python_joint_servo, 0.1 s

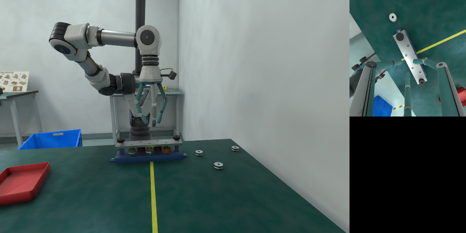R joints 147 27 -111 99 122 -84 133, 657 -89 142, 0 1 -100, 35 -94 -1, 37, tips 0 -25 199, 21 12 200, -21 12 200. Torso joints 119. Base. Camera 1325 -272 329, -90 37 -24, 38 93 0
arm.servo_j([2.567, 0.480, -1.939, 1.727, 2.125, -1.462, 2.322])
arm.gripper.move(0.037)
arm.move_thumb(0.000, -0.025, 0.199)
arm.move_index(0.021, 0.012, 0.200)
arm.move_middle(-0.021, 0.012, 0.200)
torso.move(0.119)
base.move(0.000, 0.000, 0.000)

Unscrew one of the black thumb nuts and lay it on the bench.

arm.servo_j([2.567, 0.468, -1.937, 1.723, 2.126, -1.464, 2.327])
arm.move_thumb(0.000, -0.025, 0.200)
arm.move_index(0.022, 0.012, 0.200)
arm.move_middle(-0.022, 0.012, 0.200)
base.move(0.015, 0.042, 0.000)
